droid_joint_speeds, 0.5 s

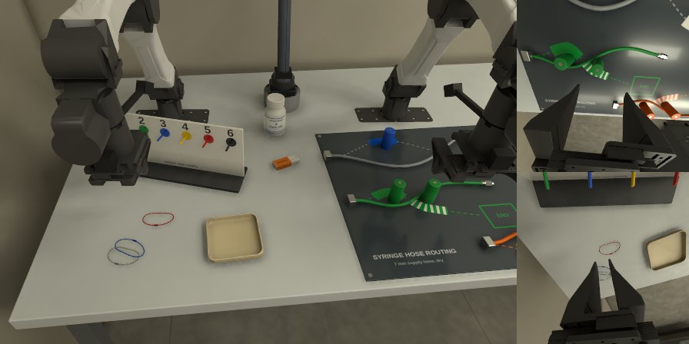R joints 0 28 70 85 88 4, 399 -291 118, -6 4 -100, 7 100 4, 20. L joints 2 27 75 80 90 -1, 399 291 108, -3 0 -100, 5 100 0, 75. Camera 902 -90 566, -74 2 -67, 2 100 1

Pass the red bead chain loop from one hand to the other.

[-0.03, 0.05, 0.01, -0.09, 0.01, 0.67, 0.73, 0.00, -0.39, 0.31, -0.28, -0.44, -0.32, 0.00]
